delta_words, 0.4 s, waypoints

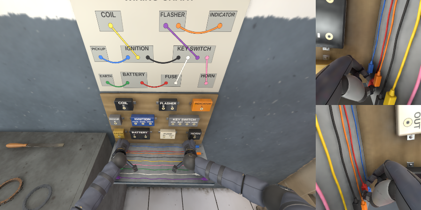R 215 728 462, 57 76 32, -36 -11 93, 2, tips 14 34 124, 16 57 125, 7 44 67, -10 41 59, -22 41 54. L -238 728 469, -55 76 34, -40 12 -91, 1, tips 13 -35 124, 16 -58 125, 6 -44 67, -9 -40 59, -21 -40 53. Base. Head 0 39. Camera 742, 0 62 78, 100 0 0

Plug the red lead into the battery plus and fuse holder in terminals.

R left 2 up 21 near 15 ccw 1 close 1t503507498i501495499m500501499r500501499l500500499 L right 1 up 21 near 15 cw 1 close 1t503495499i501504499m500499497r499498498l500499498 B500500500
